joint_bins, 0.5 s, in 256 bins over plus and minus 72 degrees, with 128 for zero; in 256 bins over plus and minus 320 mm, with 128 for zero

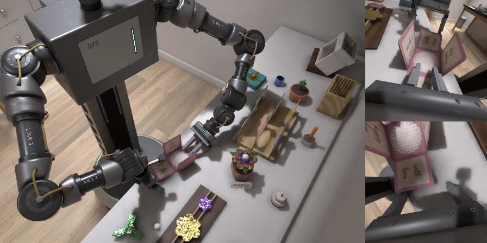R joints 66 28 -96 113 -62 -25 -99, 399 -91 816, 3 31 -95, 99 -10 0, 98. L joints 57 44 -102 102 -18 16 -140, 396 92 821, -9 -86 -50, -100 10 0, 28. Torso joints 780. Camera 823 -320 1806, -45 40 -80, 67 74 0

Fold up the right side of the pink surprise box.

131 127 131 131 128 130 131 228 127 127 128 126 128 129 127 65 128
